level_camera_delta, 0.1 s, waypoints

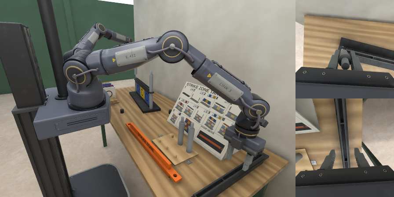R 332 406 416, 0 100 -1, 47 0 -88, 50. L -116 186 1459, 29 94 15, 48 0 -88, 27. Base. Camera 502, 0 35 94, 100 0 0

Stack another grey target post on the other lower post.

R500500500500500500500 L500520508501500499490 B500499500
